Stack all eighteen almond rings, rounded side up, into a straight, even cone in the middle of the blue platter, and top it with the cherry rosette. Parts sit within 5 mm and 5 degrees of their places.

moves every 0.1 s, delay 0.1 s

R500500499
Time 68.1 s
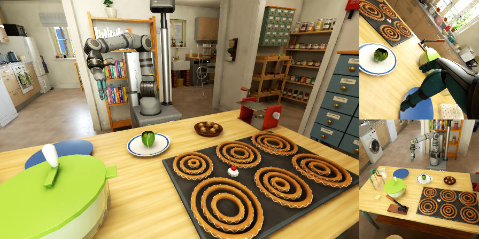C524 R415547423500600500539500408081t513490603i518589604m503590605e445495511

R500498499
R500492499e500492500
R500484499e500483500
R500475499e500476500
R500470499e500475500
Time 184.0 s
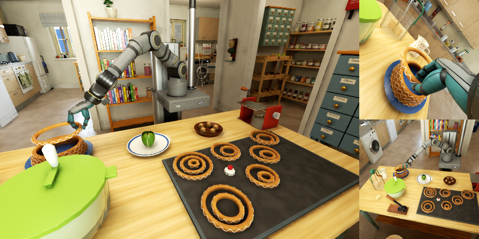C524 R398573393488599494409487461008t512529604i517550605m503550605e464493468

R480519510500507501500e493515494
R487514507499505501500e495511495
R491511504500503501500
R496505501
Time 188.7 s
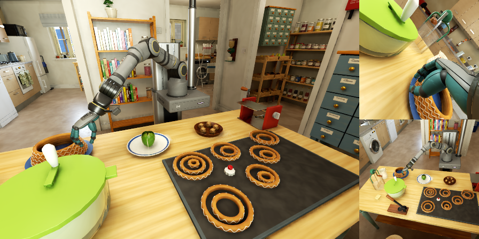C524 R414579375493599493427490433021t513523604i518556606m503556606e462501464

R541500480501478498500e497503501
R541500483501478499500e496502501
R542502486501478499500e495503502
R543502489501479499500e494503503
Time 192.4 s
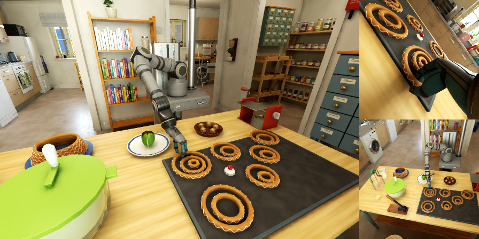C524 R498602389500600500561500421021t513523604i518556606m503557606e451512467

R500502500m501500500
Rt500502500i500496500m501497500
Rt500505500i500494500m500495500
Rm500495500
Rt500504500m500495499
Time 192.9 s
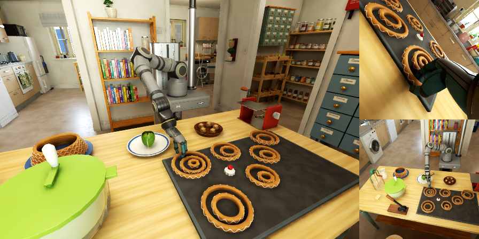C524 R498602389500600499561499421018t513524604i518555606m504554606e451512467

Rt500501500i500495499m500498500
R499503501501499501500t501507498i499491498m500497499
Rt501514495i499488496m500495498
Rt502516494i499488495m500494497
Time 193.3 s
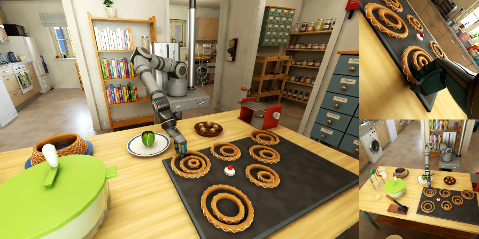C524 R498602389500600499561499421011t513528604i518551606m503551606e451512467

Rt501514495i499489496
Rt501513496
R499502500
R499502500t501512496i500490497
R499501500i500491497m500496499
R499497500t501510497i500492497
R500492500t501509497
R501487499t501508498i500493498m501497499
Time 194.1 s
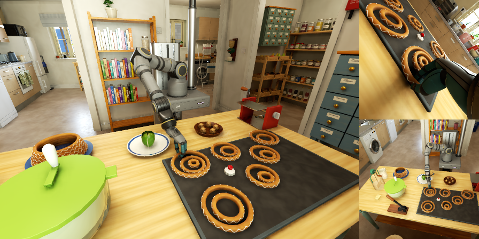C524 R498602389500600500561500421008t513529604i518550605m503550605e451513467

R503486497t500507498i500494498
R508489490i500495498
R512494483t500506498
R515498480t500505499i499496499m500498499
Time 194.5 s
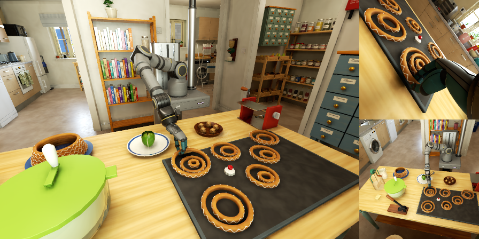C524 R499598388500600500561500421009t512529604i518550605m504550606e451511467

R514501482
R510503488t501506498i499494498m500497498
R505504494t501505499i500496499m500497499
R501503498t500502500i500499500m500499500
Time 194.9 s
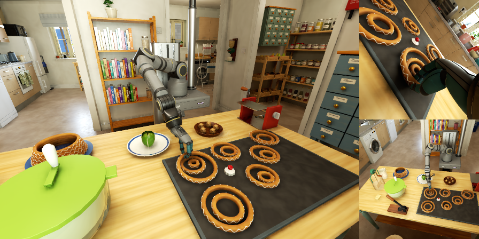C524 R504598382500600500562501421009t512529604i518550606m504551606e455513462

Rt500499500i500501500m500501500
Rt500499500i500502500m500502500
Rt500498500i500502500m500502500
Rt500497500i500503500m500503500
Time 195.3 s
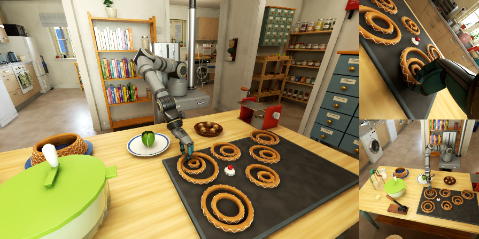C524 R504598381500600500561500421013t512527604i518552606m504552606e456514462

hold
R500500500i500503500m500502500
hold
Ri500501500
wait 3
R500501500m500500499
R500502500t500503500i500495499m500496499
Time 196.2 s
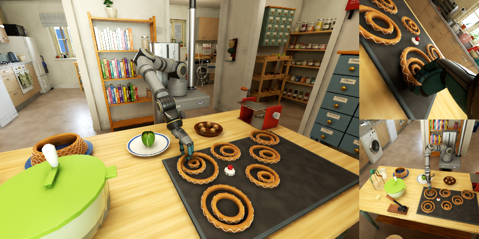C524 R504599381500600500561500421018t512524604i518555606m504555606e456514462

Rt500505500i500493499m500494499
Rm500495500
Rt500504500i500495500m500496500
Rt501504499i500498500m500500499
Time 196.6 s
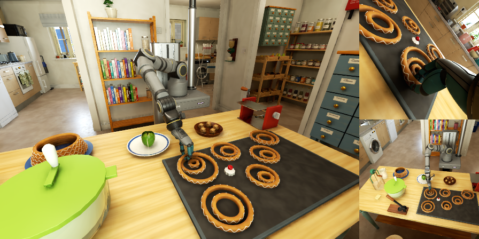C524 R504599381500600500561500421011t512527605i518550605m504551605e456514462

Rt501511496i499494497m500498498
Rt502518493i499490495m500496497
Rt502518493i499489495m500494498
Ri499488496
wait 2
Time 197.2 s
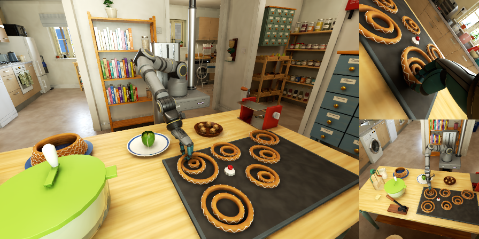C524 R504599381500600500561500421008t512530604i517550605m504550605e456514462

Ri500488495
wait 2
R500496500499500499500
R500492500
R500486500498501498500
R499481500498501498500
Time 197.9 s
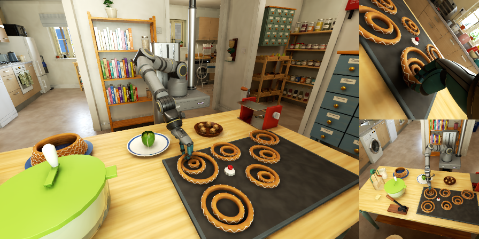C524 R504598381500600499561499421008t512529604i518549605m504550605e455514462

R495475500497502498500e491490512
R490471499497504498500
R482469499497508498500
R474468497498512498500
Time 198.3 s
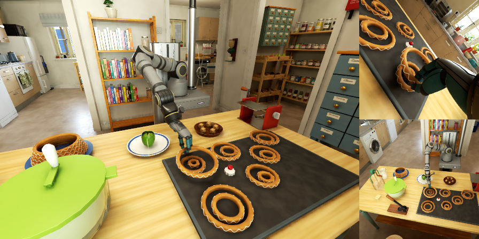C524 R503590381503600496559495420008t512529604i518549605m504550605e453510466

R467466497499516499500
R461464497499518499500
R457462497499520500500
R454461498499521500500
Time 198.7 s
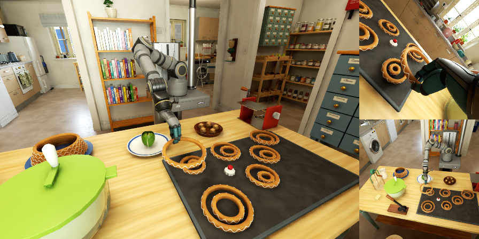C524 R492578380503600494544493410008t512529604i518549605m504550605e452500472

R453461498499522500500
R453461499499522500500
R454463500500522500500e510479517
R455466501500522500500e510482515
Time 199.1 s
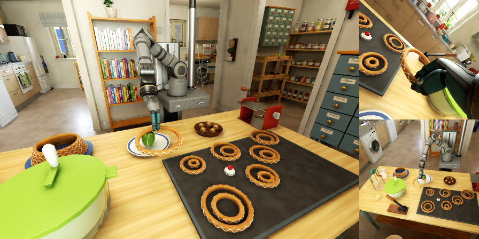C524 R475564379502600491519491402008t512530604i518549605m504550605e455490480

R457474502499521500500e510486511
R458483503499520500500
R458492504499520501500
R456497505499522501500
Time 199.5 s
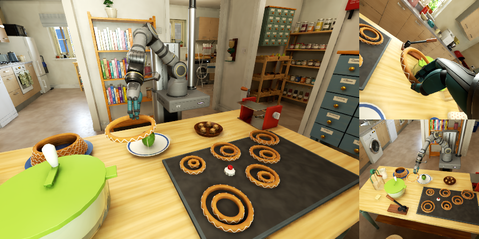C524 R459554380500600491492491401008t512530604i518549605m504550605e458485485

R455499505499522501500t502516494m500493497
R454500506499522500500
R454501507500522501500
R454502509500523501500
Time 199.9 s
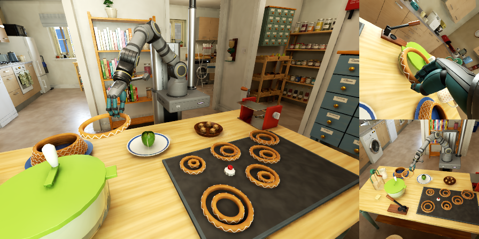C524 R445553381497599490469490405008t512529604i518549605m504550605e462482484

R455503510499523501500
R455505510499522501500e500504492
R455510511499522501500e497507490
R455517512500523501500e496510488
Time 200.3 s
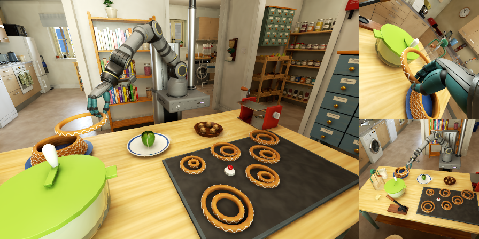C524 R426555385494599491441489420008t512529604i518549605m503550605e464483481

R455523513500523501500
R456527514500522502500
R457528514499521502500
R460528514499520502500
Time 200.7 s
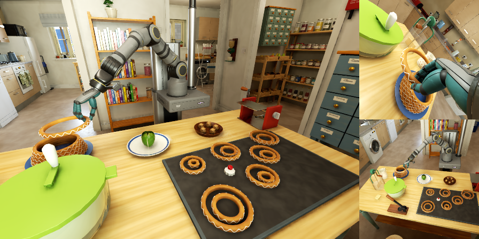C524 R409562389491599493421489440008t512529604i518549605m503550605e462487476

R465526513500518501500
R469523512500516501500
R476521510500513501500
R481519508500510501500
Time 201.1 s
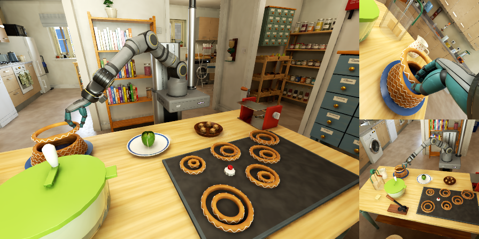C524 R397571394489599494410488457008t512529604i518549605m503550605e459495471

R487515506500507501500
R491511504500505501500
hold
hold
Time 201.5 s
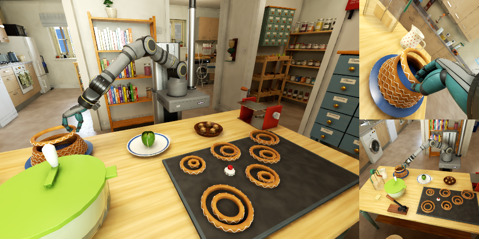C524 R389578397488599496406487469008t512529604i518549605m503550605e458499468

R500500500
hold
hold
R500505499501500500500
R501511498502500499500
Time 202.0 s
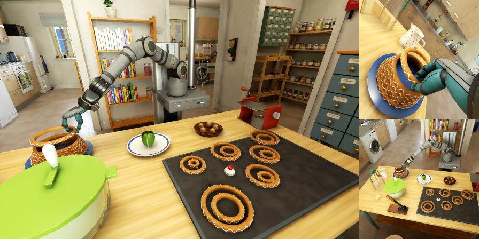C524 R389578397487599496405487470008t512529604i518549605m503550605e457500468

R501514498
R501512498501500500500
R500510500
R501509500
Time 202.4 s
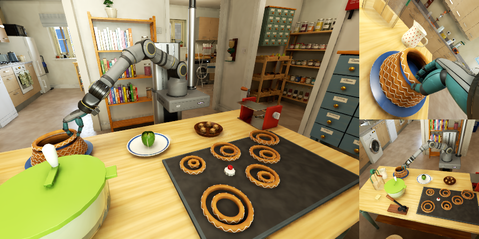C524 R389582396488599498405488470008t512529604i518549605m503550605e457503466

R501506500
R501503499
hold
hold
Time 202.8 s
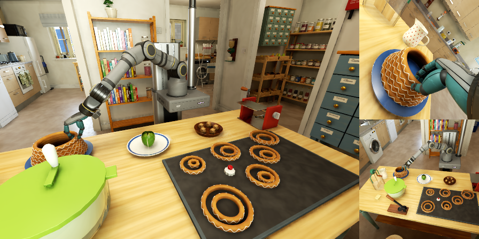C524 R389585396488599498405488470008t512529604i518549605m503550605e457504465

hold
Rt500508497i500494498m500496498
R500500500t501500500i500499500m500499500
Rt500499500i500501500m500501500
Rt500499500i500502500m500502500
Rt500499500i500503500m500503500
Rt500498500i500503500m500503500
Rt500496500i500504500m500504500
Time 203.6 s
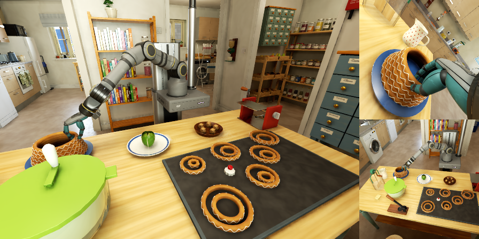C524 R389586396488599498405488470012t512527604i518552605m503552605e457505465

hold
hold
hold
hold
